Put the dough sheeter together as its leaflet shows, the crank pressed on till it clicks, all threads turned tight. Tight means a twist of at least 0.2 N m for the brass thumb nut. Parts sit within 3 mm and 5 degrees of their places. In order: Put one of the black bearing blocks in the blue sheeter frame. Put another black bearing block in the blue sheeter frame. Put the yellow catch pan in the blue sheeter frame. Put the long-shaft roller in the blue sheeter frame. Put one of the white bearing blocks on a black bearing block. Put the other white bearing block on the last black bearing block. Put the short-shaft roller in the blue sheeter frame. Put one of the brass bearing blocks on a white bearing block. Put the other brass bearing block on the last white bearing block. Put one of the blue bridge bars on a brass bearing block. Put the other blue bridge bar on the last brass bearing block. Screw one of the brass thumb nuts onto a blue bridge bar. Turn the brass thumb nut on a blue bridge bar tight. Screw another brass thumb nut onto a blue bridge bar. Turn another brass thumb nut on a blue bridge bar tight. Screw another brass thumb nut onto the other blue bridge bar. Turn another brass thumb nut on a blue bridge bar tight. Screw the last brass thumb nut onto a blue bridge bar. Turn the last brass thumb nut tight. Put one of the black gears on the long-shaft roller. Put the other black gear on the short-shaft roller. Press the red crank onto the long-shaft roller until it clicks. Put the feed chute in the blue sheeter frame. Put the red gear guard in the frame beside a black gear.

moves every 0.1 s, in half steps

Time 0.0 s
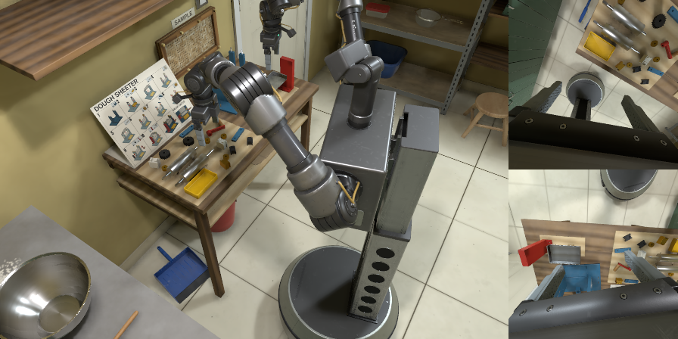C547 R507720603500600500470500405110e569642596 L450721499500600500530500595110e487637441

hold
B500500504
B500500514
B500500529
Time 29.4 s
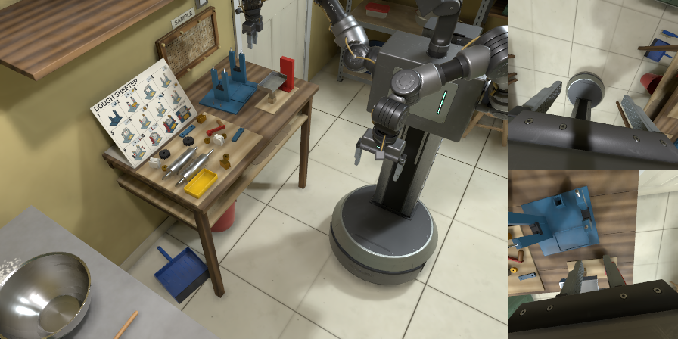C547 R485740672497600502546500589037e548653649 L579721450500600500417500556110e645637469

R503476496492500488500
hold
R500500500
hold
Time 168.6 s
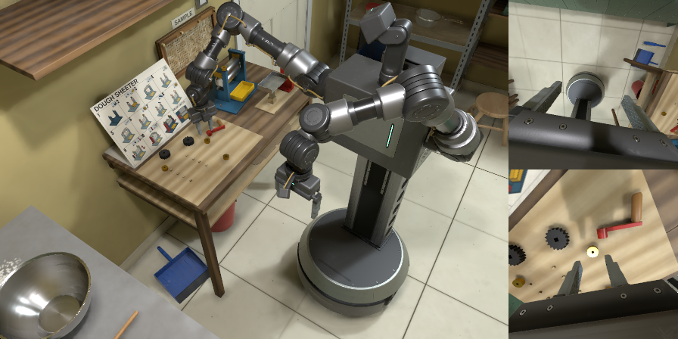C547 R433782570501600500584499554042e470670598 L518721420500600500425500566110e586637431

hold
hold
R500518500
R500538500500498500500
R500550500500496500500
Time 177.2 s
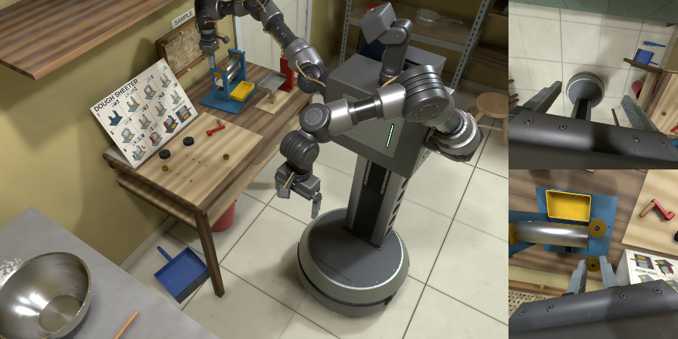C547 R439750648500600500476500403024e495669622 L518721419500600500425500566110e586637431

R502504499500524500509
R500502500500440500500
R500502500500396500500
R500500500500388500500
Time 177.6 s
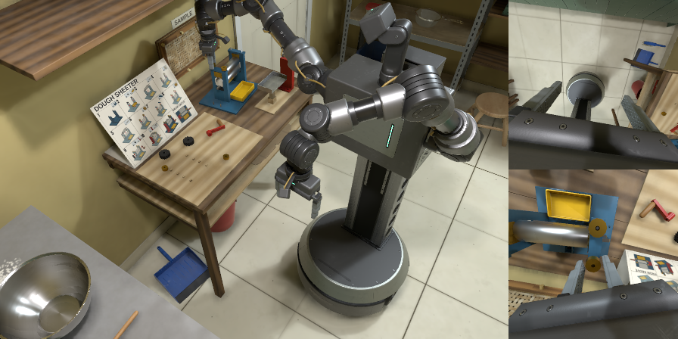C547 R439751648500600500497500400033e495666620 L518721420500600500425500566110e586637431

R502498499500386500500
R502498499500388500500
R500498500500388500500
R501500502500388500500
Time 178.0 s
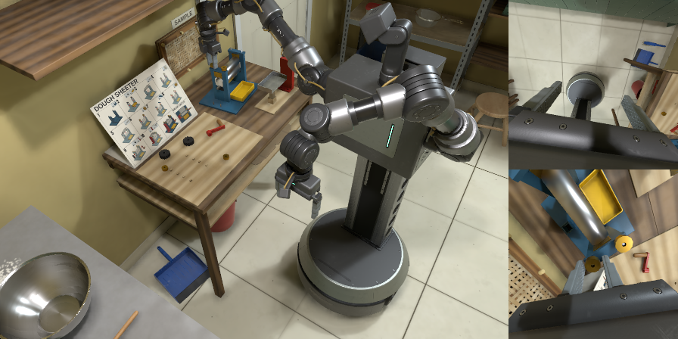C547 R439751648500600500571499430033e494661616 L518721419500600500425500566110e586637431

R500500500500388500500
R502500499500388500500e491476475
R500498500498386501500
R500498500498388501500
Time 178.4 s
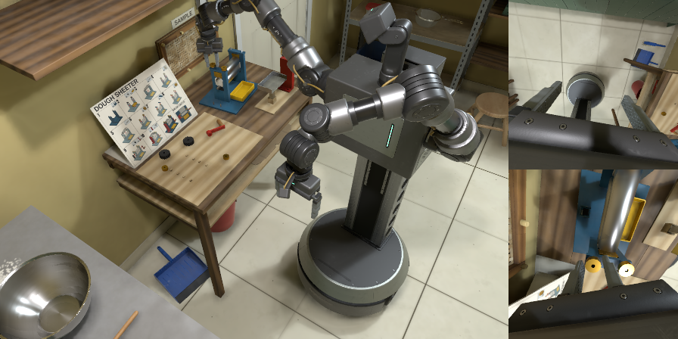C547 R439751648501600500600499505033e491657611 L518721419500600500425500566110e586637431

R500498500499388503500
R500500500501388502500
R500500500500388500500
R500498500500388500500
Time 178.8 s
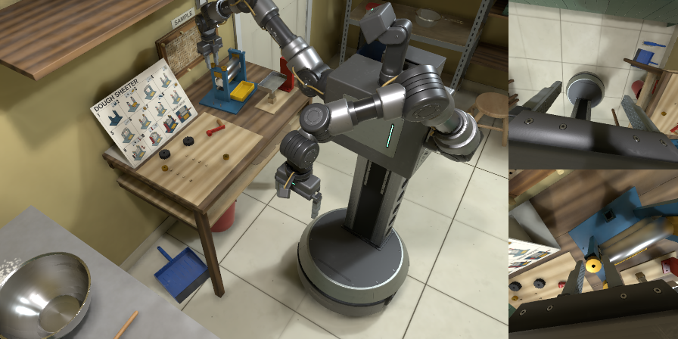C547 R439751648500600500565500576033e489654607 L518721420500600500425500566110e586637431

R500498500500386500500
R502500499500388500500
R500500500498388501500
R500498500498388501500
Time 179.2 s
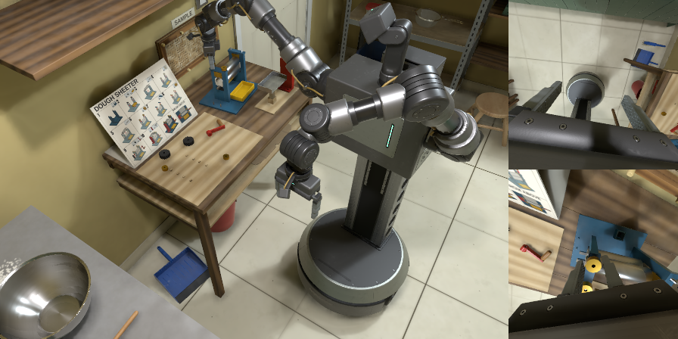C547 R439751648500600500488500599033e485654603 L518721419500600500425500566110e586637431

R500498500500388500500
R500500500500388500500
R500500500500388500500
R500500500498388501500
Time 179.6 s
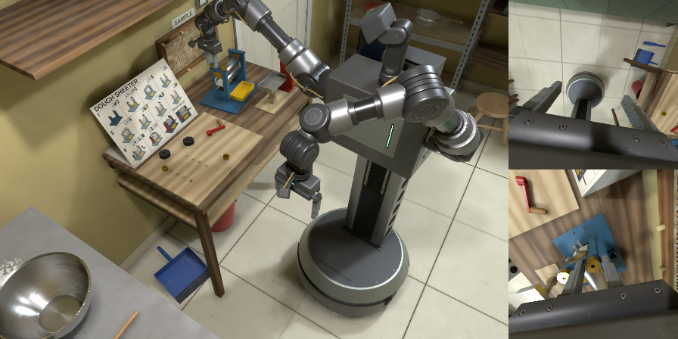C547 R439751648500600500419500558033e481655599 L518721419500600500425500566110e586637431

R502500499498390501500
R502500499500388500500
R500500500500388500500
R500500500500402500483
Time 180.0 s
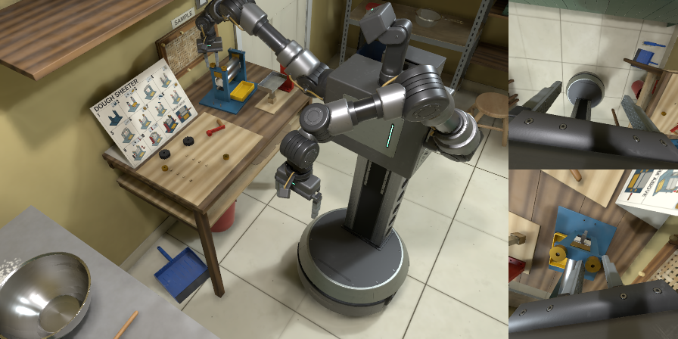C547 R439751648500600500402500480033e476658596 L518721420500600500425500566110e586637431

R502500499500480500500
R501500502500562500500
R500498500498606501500
R500498500500614500500
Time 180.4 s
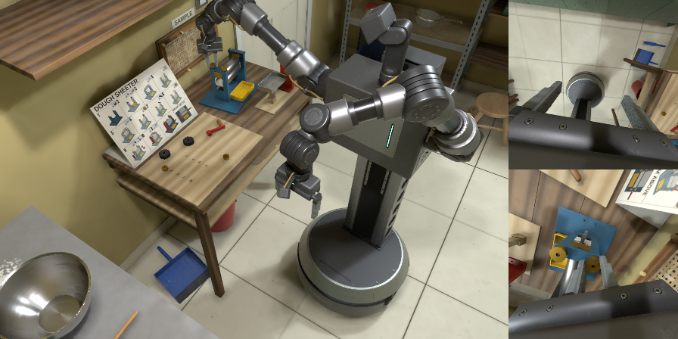C547 R439751648500600500400500503024e478657597 L518721419500600500425500566110e586637431

R500498500500614500500
R500498500501614502500
R500498500501614502500
R500498500500612500500
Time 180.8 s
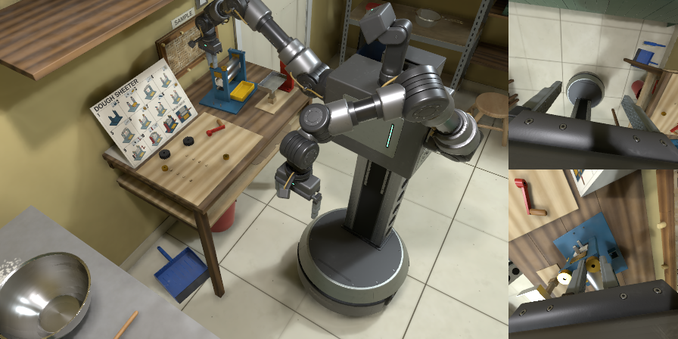C547 R439751648500600500435500576024e482655600 L518721419500600500425500566110e586637431

R500498500500612500500
R500498500501614502500
R500500500501612502500
R500500500500612500500
